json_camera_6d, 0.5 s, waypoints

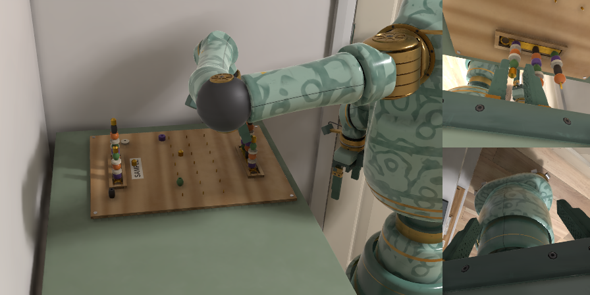R 332 99 1578, -3 86 50, 59 -39 71, 110. L 52 -31 1333, 31 79 54, -19 -50 84, 21. Base. Camera 1583, 3 -86 -50
{"right": {"position": [0.332, 0.099, 1.578], "rotation": [-0.809, -0.318, 0.495, 0.587, -0.391, 0.709], "gripper": 0.110}, "left": {"position": [0.052, -0.031, 1.333], "rotation": [-0.933, 0.359, 0.006, -0.189, -0.505, 0.842], "gripper": 0.021}, "base": [0.000, 0.000, 0.000]}

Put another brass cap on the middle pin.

{"right": {"position": [0.332, 0.099, 1.578], "rotation": [-0.809, -0.318, 0.495, 0.587, -0.391, 0.709], "gripper": 0.110}, "left": {"position": [-0.096, -0.020, 1.398], "rotation": [-0.933, 0.359, 0.005, -0.189, -0.504, 0.843], "gripper": 0.021}, "base": [0.000, 0.000, 0.000]}
